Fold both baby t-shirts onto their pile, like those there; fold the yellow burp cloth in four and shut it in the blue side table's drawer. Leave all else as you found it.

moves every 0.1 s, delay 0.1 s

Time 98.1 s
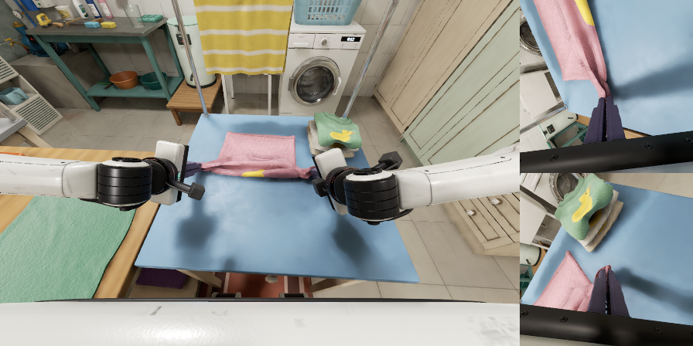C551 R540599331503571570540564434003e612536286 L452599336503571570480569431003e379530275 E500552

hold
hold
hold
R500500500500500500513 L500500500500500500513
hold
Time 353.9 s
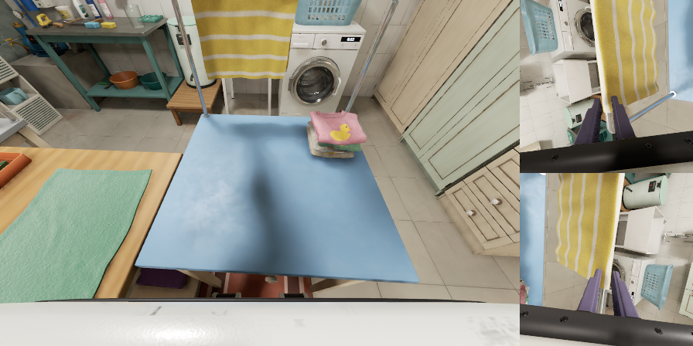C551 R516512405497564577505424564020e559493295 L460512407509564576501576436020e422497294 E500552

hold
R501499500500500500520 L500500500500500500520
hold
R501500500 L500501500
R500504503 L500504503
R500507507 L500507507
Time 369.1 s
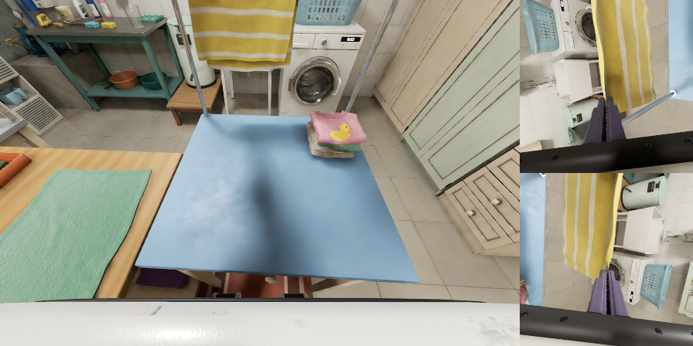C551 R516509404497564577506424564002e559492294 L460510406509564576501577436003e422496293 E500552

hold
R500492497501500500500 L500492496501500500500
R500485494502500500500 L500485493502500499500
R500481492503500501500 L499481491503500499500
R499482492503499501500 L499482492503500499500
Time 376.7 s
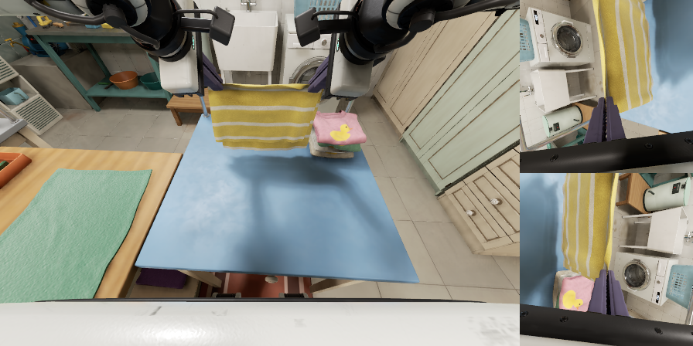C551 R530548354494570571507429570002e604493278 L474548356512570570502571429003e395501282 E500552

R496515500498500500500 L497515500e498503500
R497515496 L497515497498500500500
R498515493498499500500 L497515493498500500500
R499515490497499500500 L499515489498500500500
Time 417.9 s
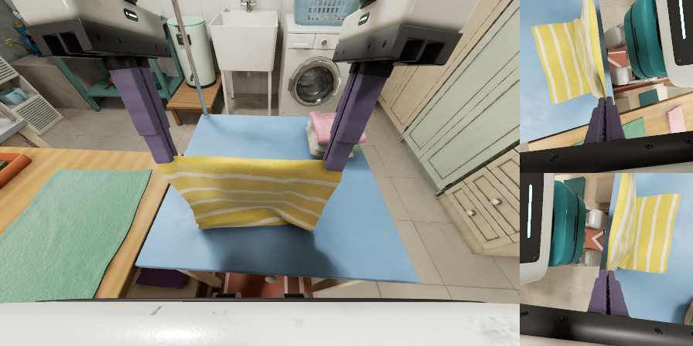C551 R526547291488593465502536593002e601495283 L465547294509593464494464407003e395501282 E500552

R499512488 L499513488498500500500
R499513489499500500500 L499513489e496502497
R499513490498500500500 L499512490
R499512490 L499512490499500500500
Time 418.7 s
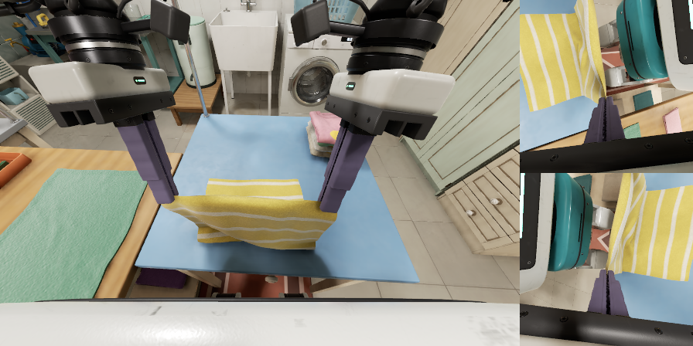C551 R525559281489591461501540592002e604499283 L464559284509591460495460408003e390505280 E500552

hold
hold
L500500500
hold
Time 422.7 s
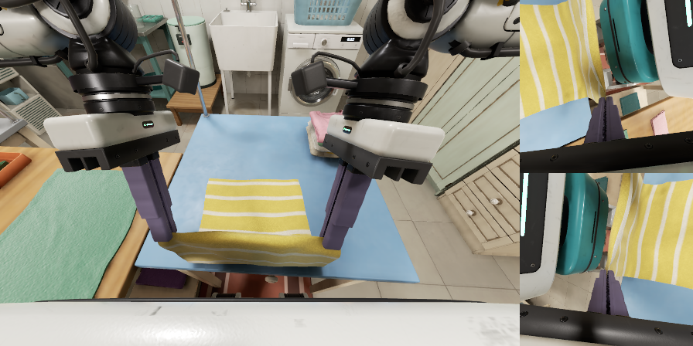C551 R525564271488585449500551586002e606504284 L464564273508585448494449414003e388509280 E500552

R500499515e495497503 L500499515501500500500
R500500515e496497502 L499499515
R500500516 L500500515501500500500
R500501516501500500500 L500501516
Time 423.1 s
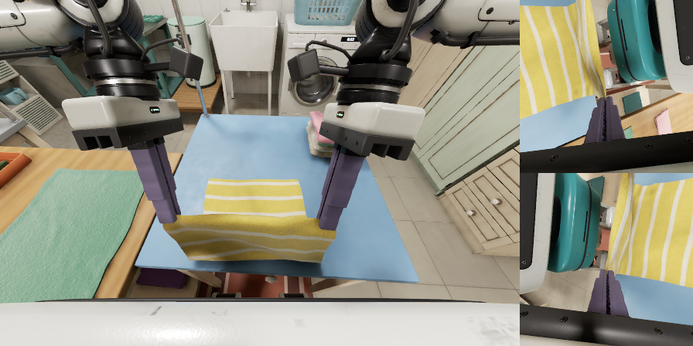C551 R525564278488586450501551586002e604503285 L464564280508586449494449414003e390509282 E500552

R500503515 L499503516501500500500
R500505515 L500505515
R499507516501500500500 L500507515
R499508516 L500508515501500500500
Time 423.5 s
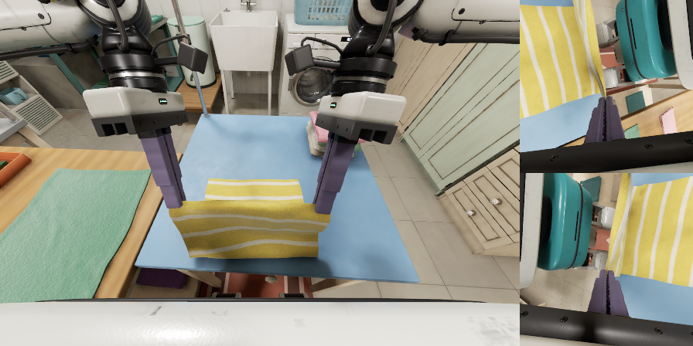C551 R525566285488586450501550587002e602505287 L464566287508586450494450413003e392510284 E500552

R499508516 L499508515
R500508516501501500500 L499508516
R500508516 L500508516
R500509515501500500500 L500509515501500500500e506501505
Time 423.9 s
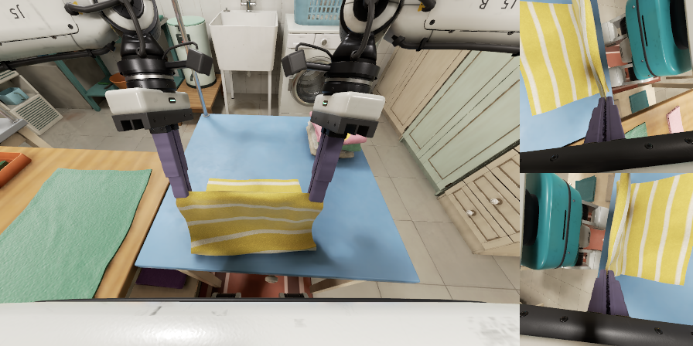C551 R525569292488587452501549587002e600507290 L464569294508586450494451413003e394512286 E500552

R500511515 L500511515e505501504
R500512515501500500500 L500512515502500500500
R500513515501500500500 L500513515
R500513515502500500500 L500512514501500500500
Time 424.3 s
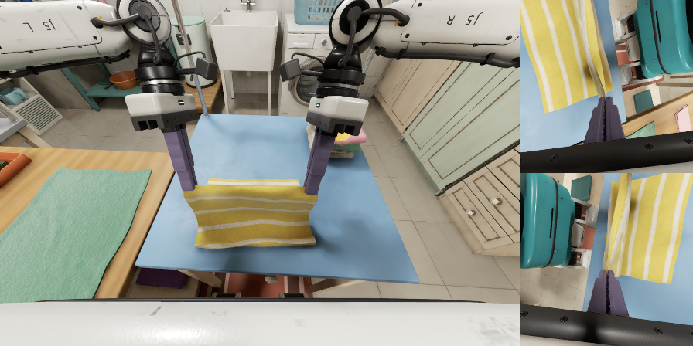C551 R525574299488587452501548588002e597509292 L463574301508587452494452412003e397513289 E500552

R500513514e495503504 L500513514501500500500
R500513515e494503504 L500514514502500500500
R500514515502500500500 L500514515
R500514514 L500514514501500500500
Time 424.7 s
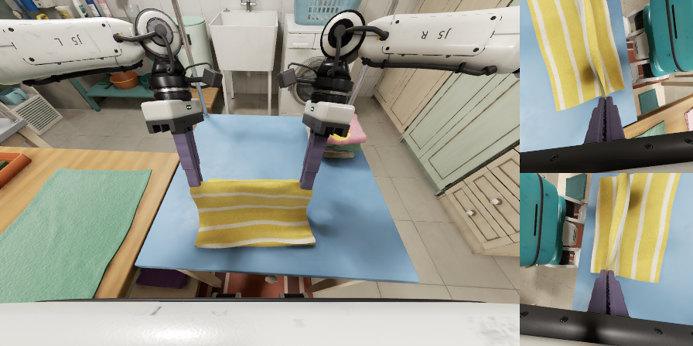C551 R525580306488588454501547588002e595511294 L463580307508588454494454411003e399516291 E500552

R500515514 L500515513501500500500
R500516514502500500500 L500515513502500500500
R500516513 L500516513502500500500
R500516512502501500500 L501516513502500500500
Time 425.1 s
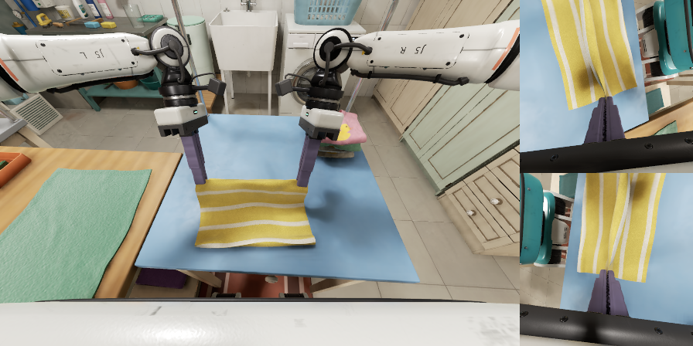C551 R525587312488589456501544590002e592515296 L463587313508589455494456411003e402519293 E500552

R500516512502501500500 L501516512502500500500
R501516511502500500500 L500516511502500500500
R500514509 L500514509
R500513508501500500500 L500513507501500500500
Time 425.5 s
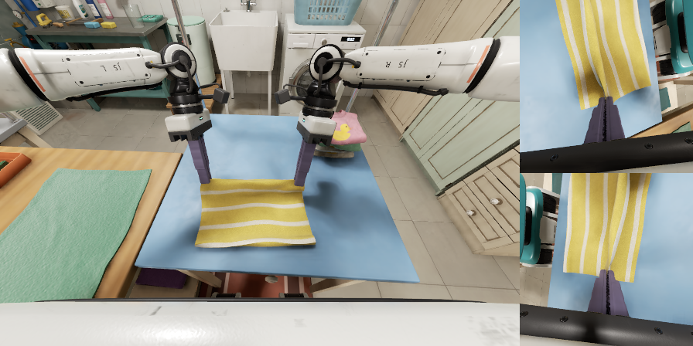C551 R525594317488590458501542591002e590519298 L463594318508590457494458410003e404523295 E500552

R500512507 L500512506
R500511505501500500500 L500511505501499500500
R500511505 L500511505
R500510505501500500500 L500510504501500500500
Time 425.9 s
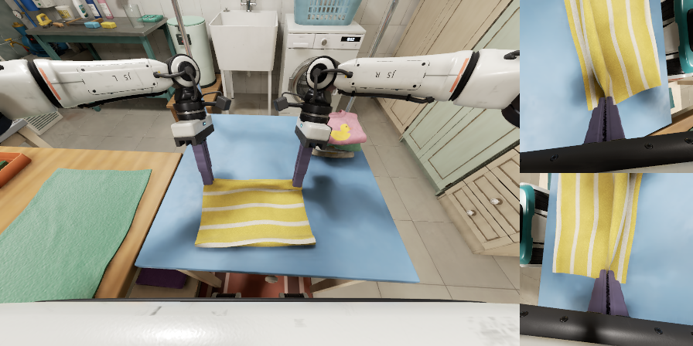C551 R525599320488590459501541591002e589522299 L463599321509591458495459409003e405525296 E500552

R500506503 L500506503
L500502501
hold
hold
R500500501500500500510 L500500500500500500510
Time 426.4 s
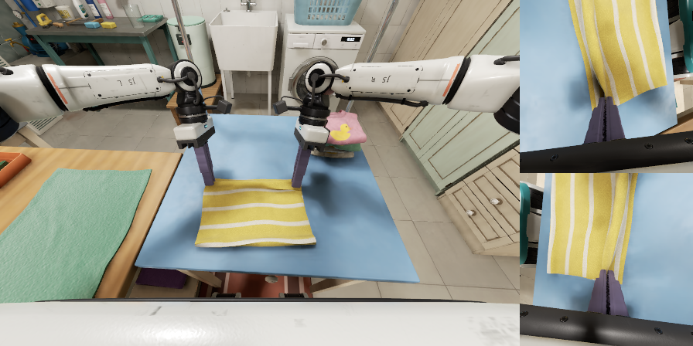C551 R525601321488591460501541591002e588523300 L464602322508591459494459409003e406527297 E500552

R500500501500500500512 L500500501500500500512
R500500501 L500500502
R500500502500500500517 L500500502500500500517
R500500503 L500500502e501497500
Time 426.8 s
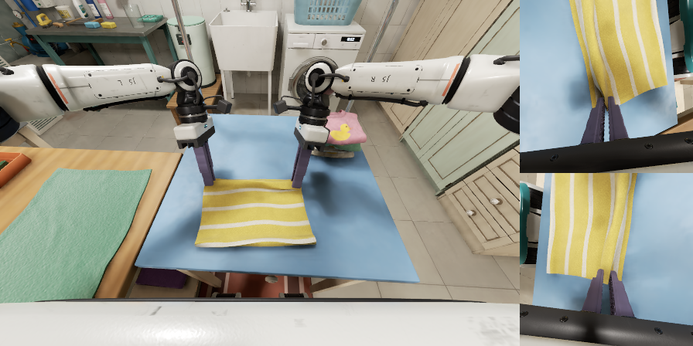C551 R525601321488591460501541591014e588523300 L463602322508591459495459409015e406527297 E500552

R500500503500500500505 L500499503500500500505e503496501
R500499503 L501499504
R500499504 L500500504
R500499507 L500500506
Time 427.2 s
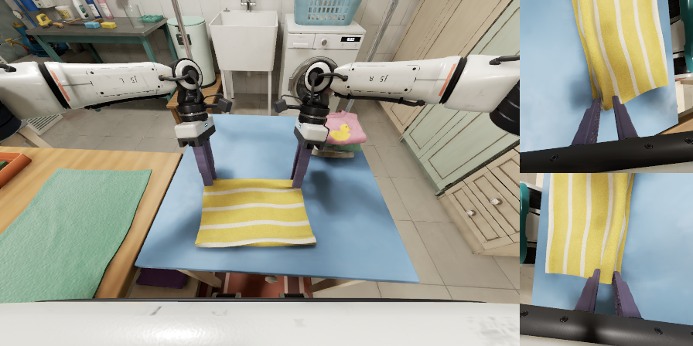C551 R525601322488591460501541591024e587523300 L464601324509591459494459409025e407526297 E500552

R501500509 L500500508
R501500511 L501500508
R500499511 L501499508
R500492510 L500491509
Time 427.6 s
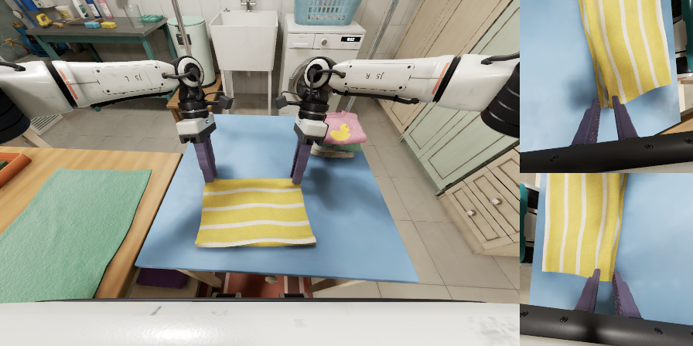C551 R525601326488591460501541591024e585524301 L464601327509591459495459409025e410526298 E500552

R500484509 L500484509
R501480508 L501480508
R501482508500501499500e495489499 L500481507500501500500
R502486504502505498500 L501486500503505498500
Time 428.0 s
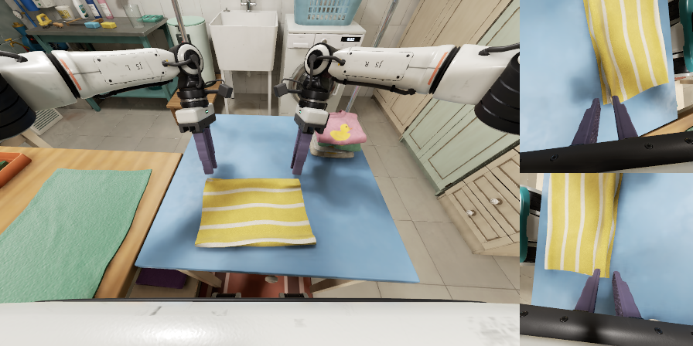C551 R525595330488591460501541591024e582522302 L464595330509591459495459409025e412524299 E500552

R502490499504510497503 L502490492505510497503
R503491498504513496500 L502491489506512496500
R504492498504513496500 L502492490506512496500
R503492498504512496500 L501492490506512496500
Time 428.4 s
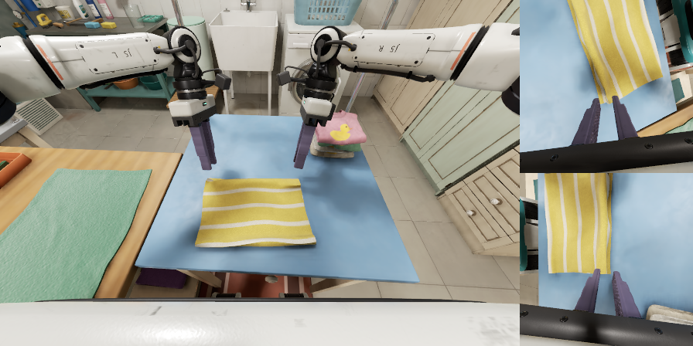C551 R526590331487593465515536592024e585517300 L464590328507593464481466408028e409521298 E500552

R503492498504512496500 L502491489506512496500
R503492498504513496500 L502492489506512496500
R503492498504513496500 L502492489505512496500
R503492498504512496500 L502492489505512496503
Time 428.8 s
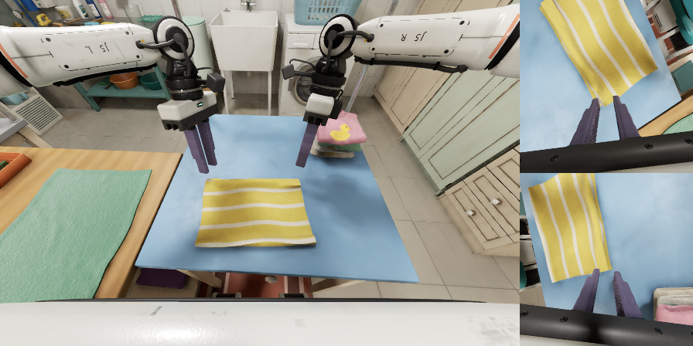C551 R528587330487596474535529589027e590512296 L465587324507596472462477410028e403518294 E500552

R503492498504512495503 L502492489506512496500
R504492498504512495500 L502492489506512497500e490493492
R504492498504512496505e504485492 L502492490506512497505e491493492
R503492498504513496500 L502492490505512496500e489496492
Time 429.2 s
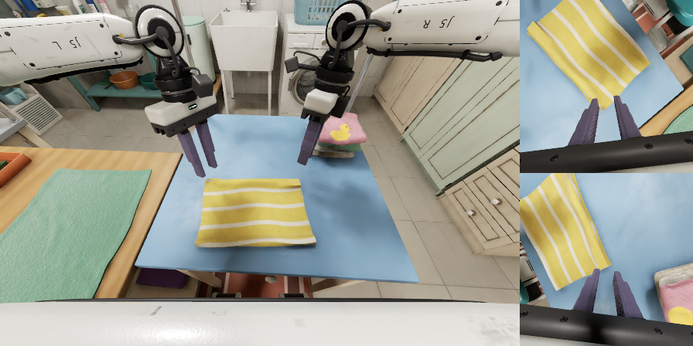C551 R529583329490598483553520582028e593506293 L466583319508598480445487417031e398516291 E500552

R502492498504512496500 L501492490505511496500
R501495499502507498500 L501495494503506498500
hold
R501500500500500500500
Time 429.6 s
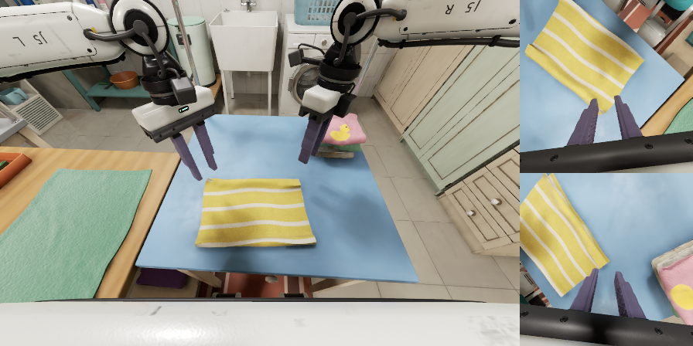C551 R530580328492599490567513573032e594501291 L467580315510599486433496426033e395515288 E500552

R500500500
B499500500
B490500500
B475500500
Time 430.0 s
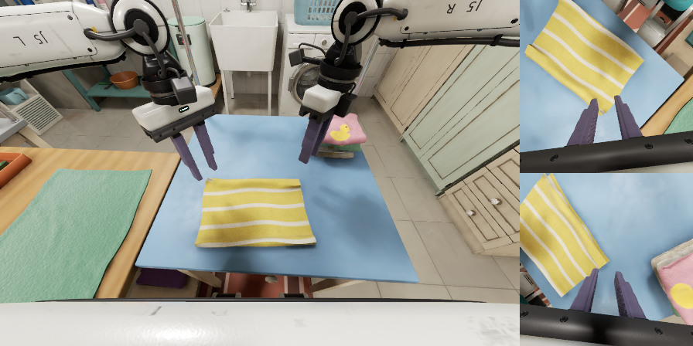C551 R530580328492599490567513573032e594501290 L467580315510598486433496426033e395515288 E500552

L500499497 B462500500
B458500500
B464500500
B478500500
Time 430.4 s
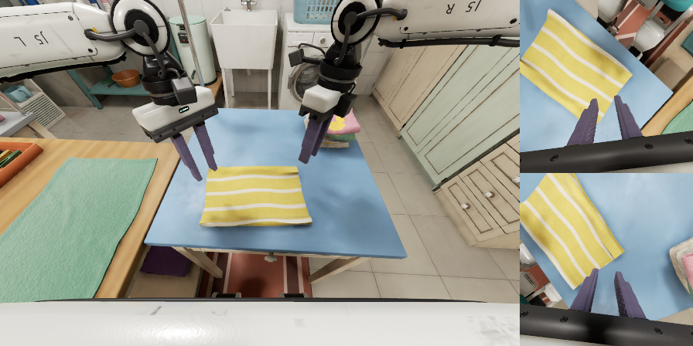C551 R530580328492599490567513573032e594501291 L467580315510598486433496426033e395515288 E500552

hold
hold
hold
hold
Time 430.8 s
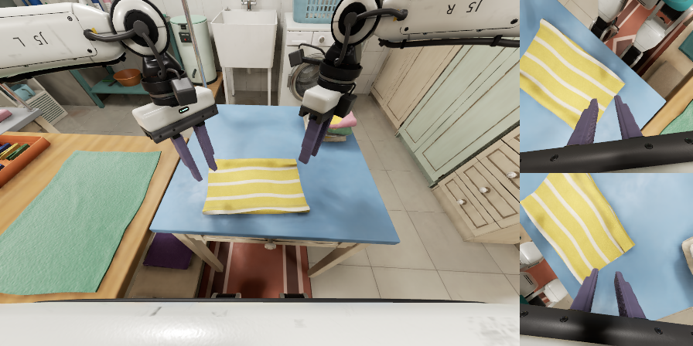C551 R530580328492599490567513573032e594501290 L467580315510598486433496426033e395515288 E500552

hold
hold
R499502504500507500500 L506502496503507500500
R499503508501514499500 L512503492505514501500
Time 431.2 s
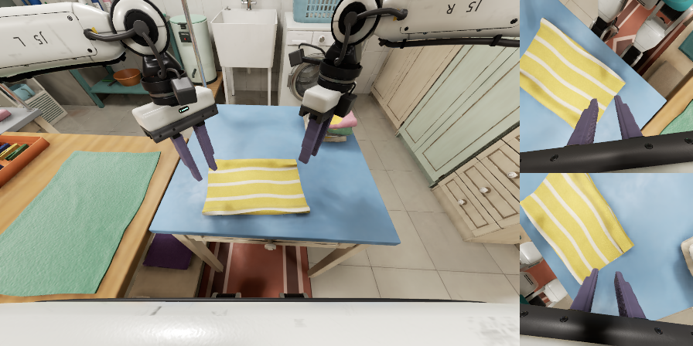C551 R530580328492599490567513573032e594501290 L467580315510598486433496426033e395515288 E500552

R499503509501516499500 L515503491506516501500
R498503509501515499500 L515503492506515501500
R498503509501515499500 L515503492506515500500
R498503510501516499500 L515503492506516500500
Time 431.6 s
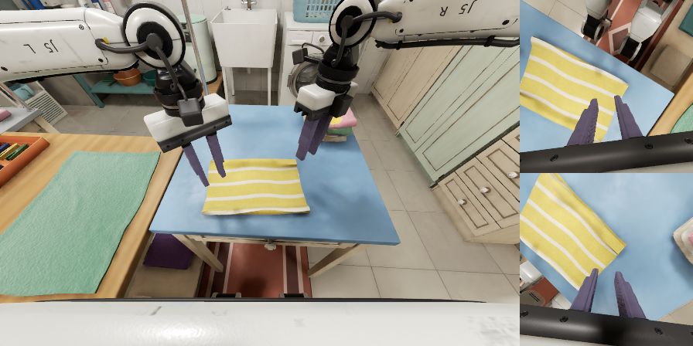C551 R530581332492599492582511557032e593501291 L473582311506600492418500442033e398514290 E500552

R498503510500516499500 L514503491505516501500
R498504508500515498500 L514503491505515501500
R498504508501515498500 L516504492506515500500
R498504507501515499500 L519504493506515500500e516494506
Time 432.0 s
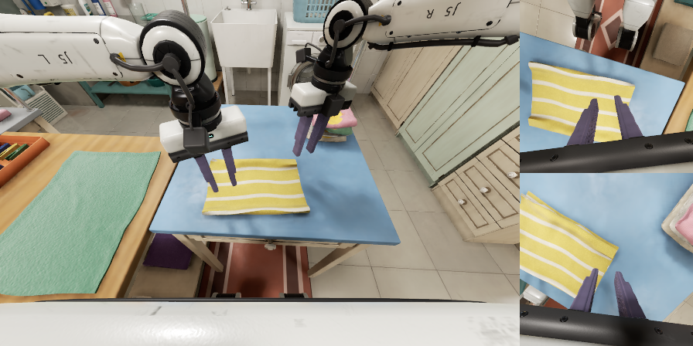C551 R529583336492600495593509535032e590500292 L479583307504600500407503464033e403514293 E500552

R498505505501513500500 L523505495505514502500
R499506503501511500500 L527506497504512503500
R499507501501509500500e497496500 L530507498503510504500
R498507500501509500500 L531507499503510504500
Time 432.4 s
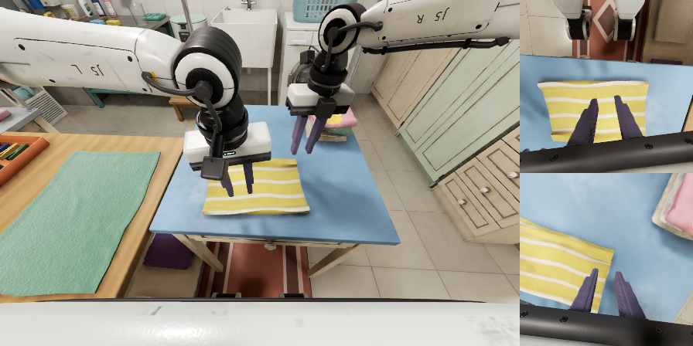C551 R528585339493600497598508515032e588500293 L490585305502600507401503485033e414511297 E500552

R498506499501510500500 L532507498503510503500
R499507499500509500500 L532507498504510503500
R498507500500509500500 L531507499504511503500
R498508500500509499500 L530507500503510503500
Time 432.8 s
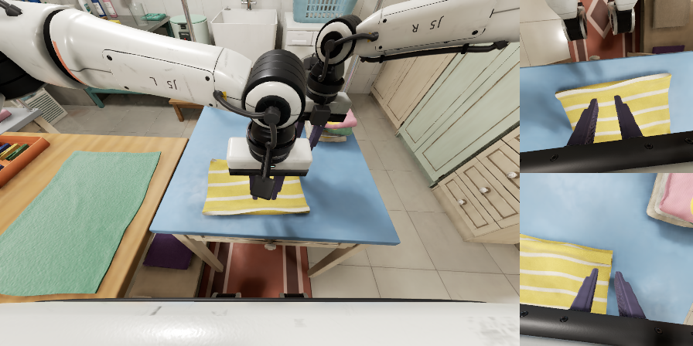C551 R527588338492600499600508501032e587499293 L504589304497599512400497501033e432511301 E500552

R499509499 L528508500502506501500
R499510498500501500500 L527509500501502500500
R499510498 L526510500
R499510499 L525511500
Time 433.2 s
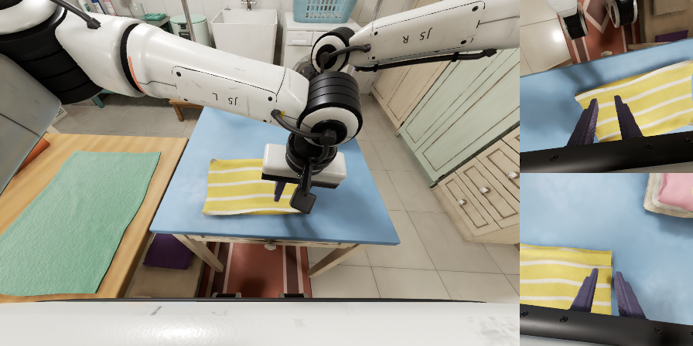C551 R527592338493600500600507493032e586500294 L517592304495599516401493511033e446513302 E500552

R499510499 L525510501
R499509499 L523509500
R500506499 L514506500
L505502500
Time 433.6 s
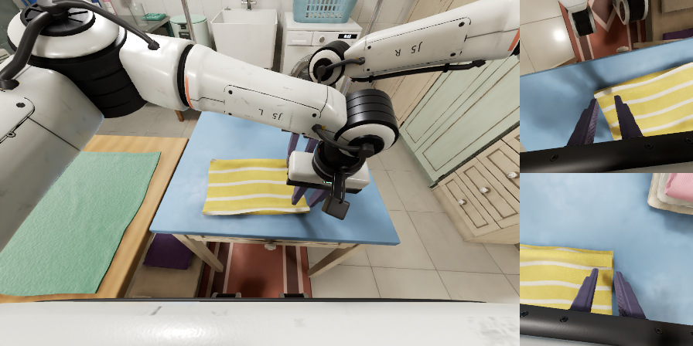C551 R526597338493600500600507493032e586502295 L528597305495599516401493510033e457517301 E500552

hold
hold
R500503499 L499503500
R500507499 L499507500
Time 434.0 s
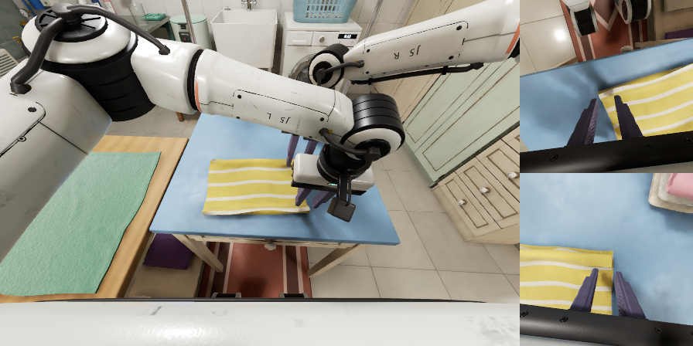C551 R526597337493600500600507493032e586502295 L529597305495599516401494510033e458517301 E500552

R500509498 L500508501
R500508498 L501508500
R500508498 L500508500
R500508499 L500508500
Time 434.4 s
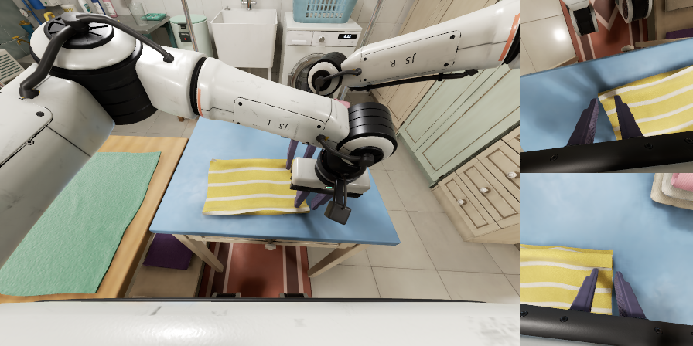C551 R526601337493600500600507493032e586503295 L529601305495599516401494510033e459519301 E500552

R500507499 L500507500
R500506500 L500506500
R499505500 L500505500
R499505501 L500505500
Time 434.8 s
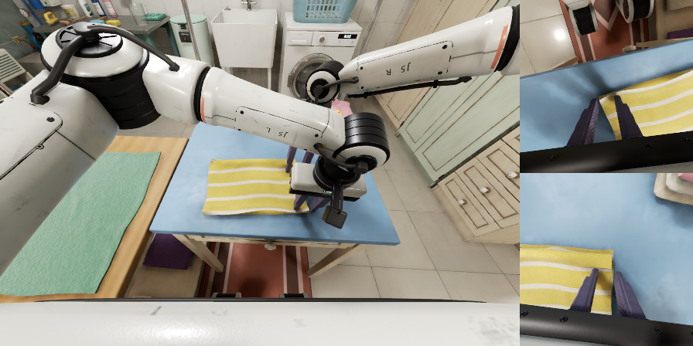C551 R526604336493600500600507493032e585505296 L529604305495599516401494510033e459521301 E500552

R500503500e504505500
Re503504500
L500503500
R500503500500500500496 L500503500500500500496
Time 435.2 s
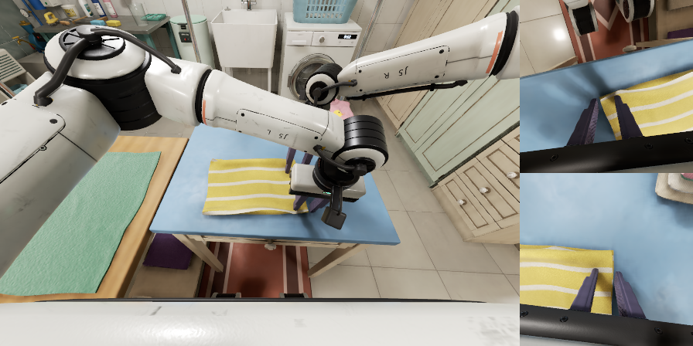C551 R526605336493600500600507493032e586506296 L529604305495599516401494510033e459521302 E500552

hold
L499503500
hold
hold
